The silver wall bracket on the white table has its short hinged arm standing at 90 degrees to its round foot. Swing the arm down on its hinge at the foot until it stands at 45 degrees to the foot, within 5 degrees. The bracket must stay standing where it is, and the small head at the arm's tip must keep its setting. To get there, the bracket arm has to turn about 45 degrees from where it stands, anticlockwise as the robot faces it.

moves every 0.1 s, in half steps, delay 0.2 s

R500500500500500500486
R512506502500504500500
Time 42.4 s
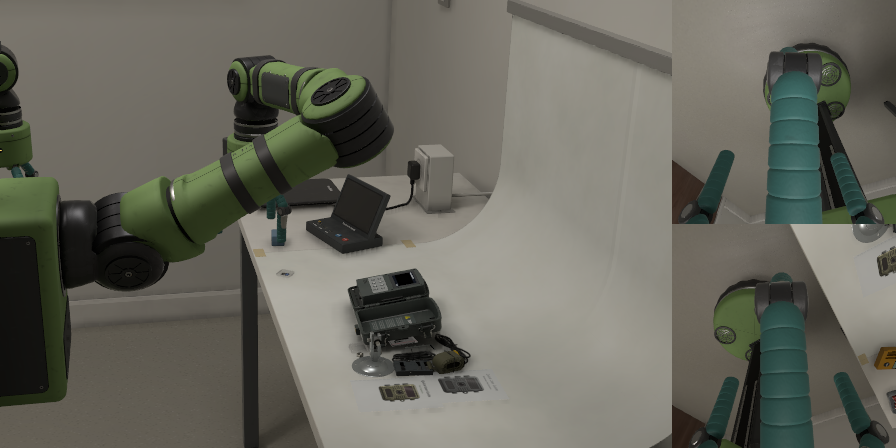C520 R467628594500600500598500521102e498570531 L372627601500600500598500521102e309582574

R532516507500512500463
R559532514500522500500
R582546520500530500460
R597558525500536500500
R603566526500538500460
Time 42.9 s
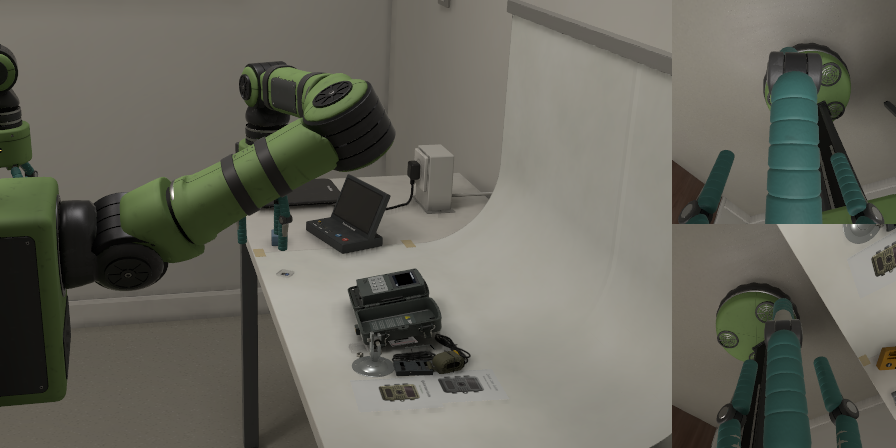C520 R472631595500600500599500513059e499571531 L372627601500600500598500521102e309582574

R603572526500538500500
R601574525501538498473
R598580524501540498500
R592584522501540498500
R584586519501538498500
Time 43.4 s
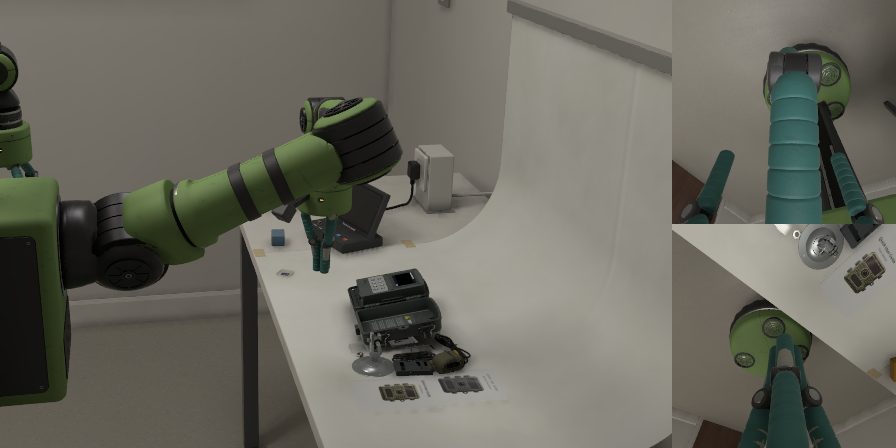C520 R493645601499600500599501486002e501576532 L372627601500600500598500521102e309582574

R574584518501536498500
R559576514501530498500
R543562511501524498500
R527542507501516498500
R513522505
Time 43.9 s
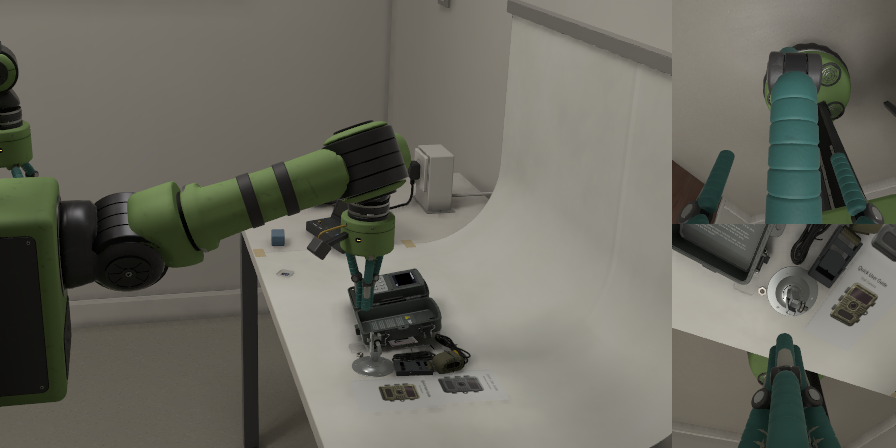C520 R508661604499600500593501463002e504584537 L372627601500600500598500521102e309582574

hold
R500502500
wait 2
R500500500
R500504500
R500510500
R497514501
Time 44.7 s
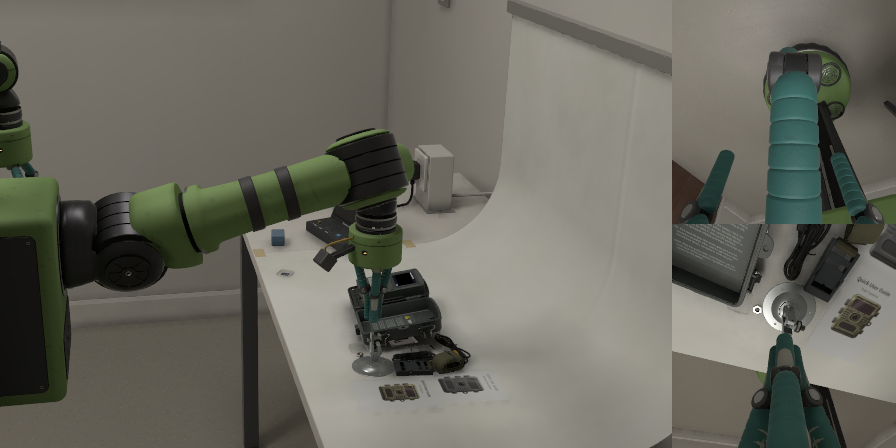C520 R512666605500600500590500457002e504587539 L372627601500600500598500521102e309582574

R497516501
R497514501
R500514500
R500514500
R500514500
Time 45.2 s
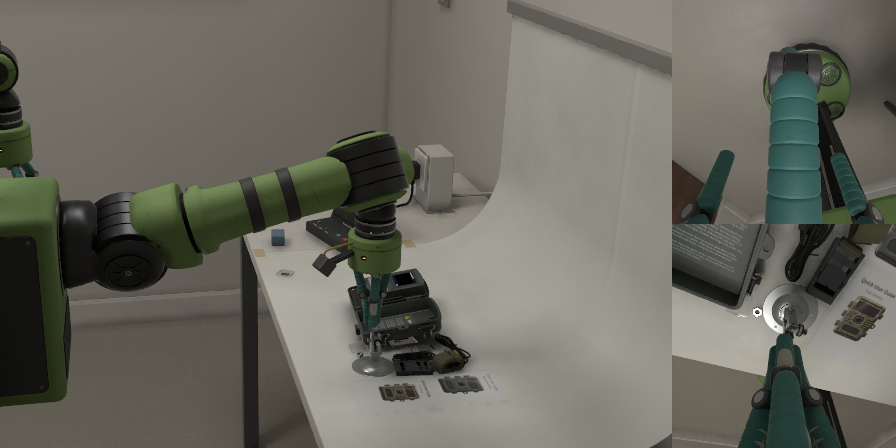C520 R511669605500600500590500457002e505588540 L372627601500600500598500521102e309582574

R499512502
R499510502
R500508500
R500506500
R500506500
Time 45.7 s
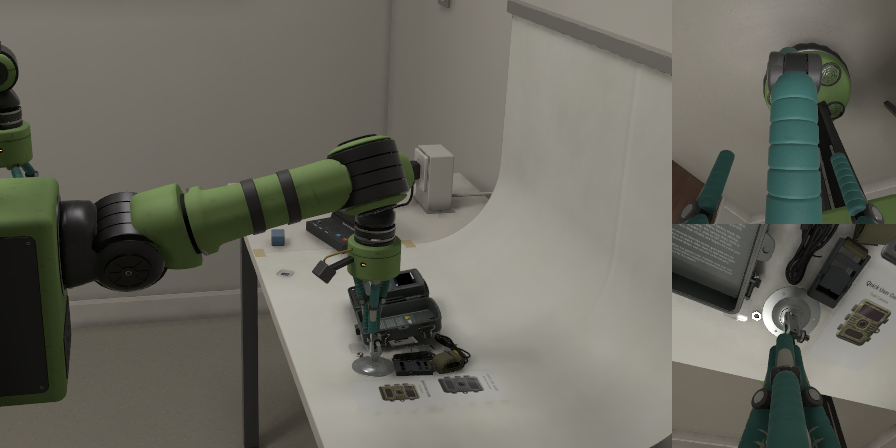C520 R511671605500600500590500457002e505589540 L372627601500600500598500521102e309582574

R500510500
R500500500
hold
hold
hold
hold
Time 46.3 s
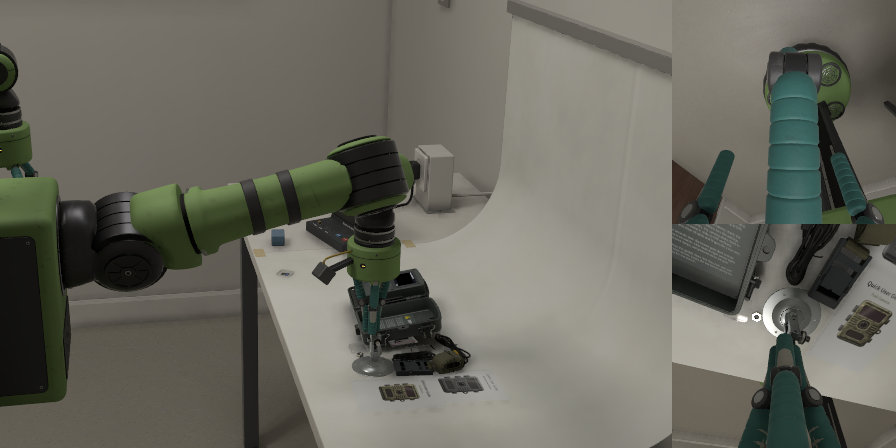C520 R511672605500600500590500457002e505589540 L372627601500600500598500521102e309582574

hold
R500502500
R499502502
R498502506
R498502512
R497504516
R496506518
R496506518
R496508518
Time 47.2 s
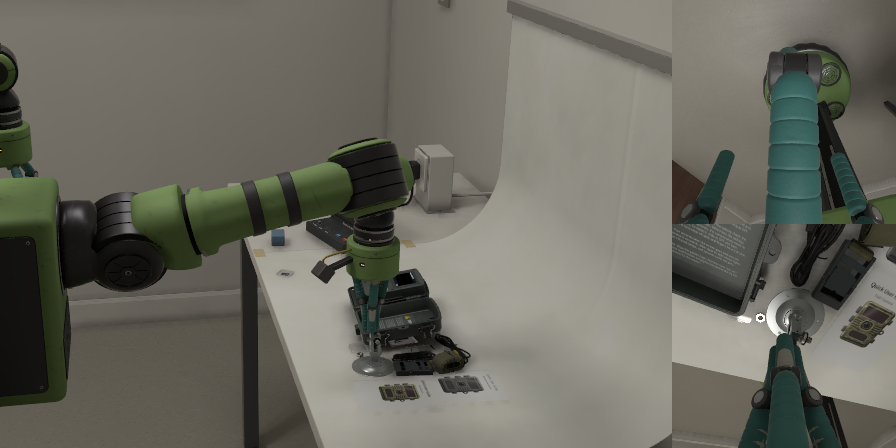C520 R511672606500600500590500457002e505591541 L372627601500600500598500521102e309582574

R496510518
R497510516
R498510512
R497508508
R500504506
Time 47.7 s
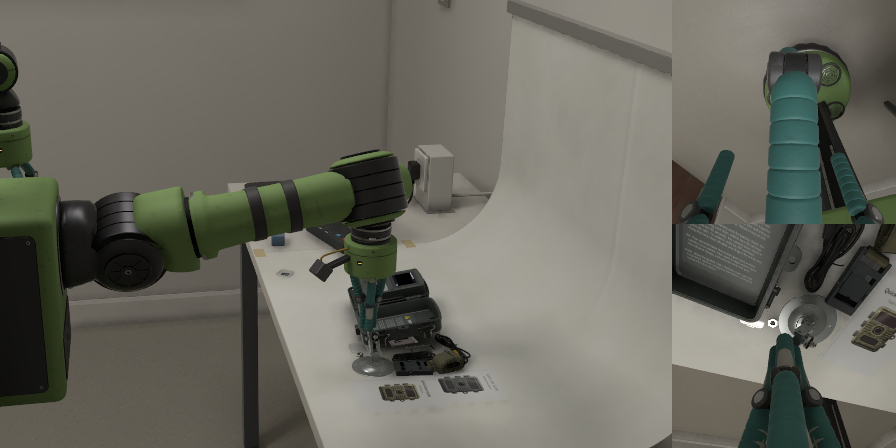C520 R510673610500600500590500457002e505595544 L372627601500600500598500521102e309582574

hold
hold
hold
R500500500
hold
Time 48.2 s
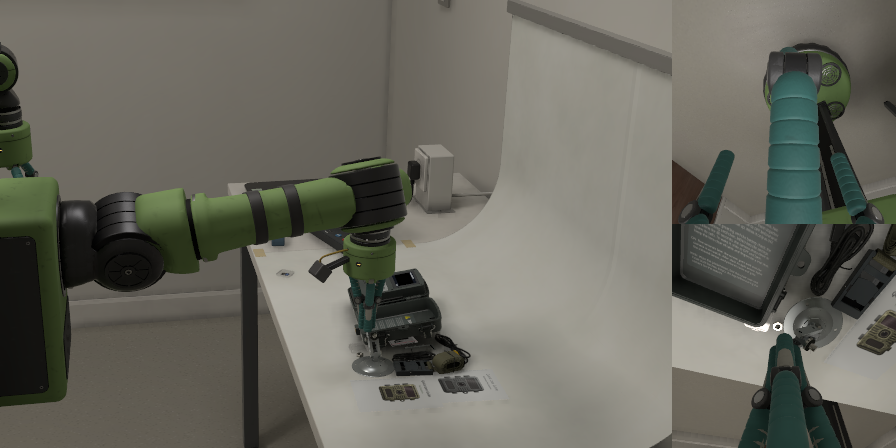C520 R510674612500600500590500457002e505597545 L372627601500600500598500521102e309582574

hold
R500488500
R498474499500500500534
R496452499
R491440495500500500540
R488432492500500500540
R483432488500500500540
R481438487500500500540
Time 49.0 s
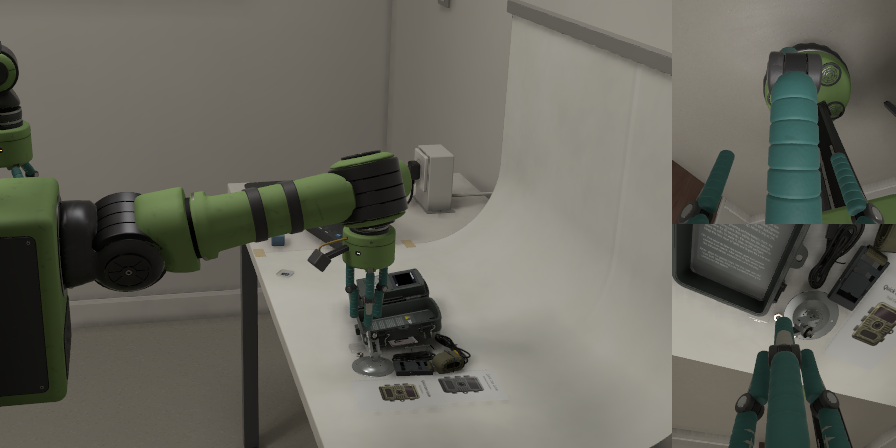C520 R509668611500600500590500457042e505594543 L372627601500600500598500521102e309582574

R479444486500500500529
R481456487
R482468490
R489482494
hold
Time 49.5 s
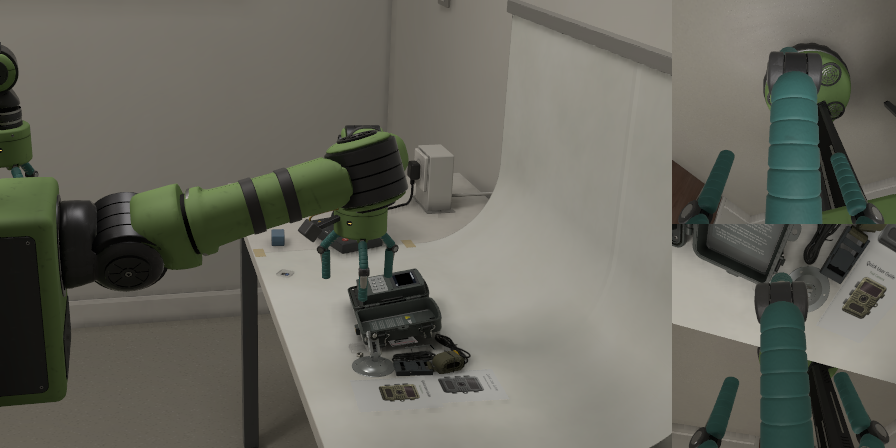C520 R505655609500600501590500457102e504587539 L372627601500600500598500521102e309582574

hold
R500500500
hold
hold
hold
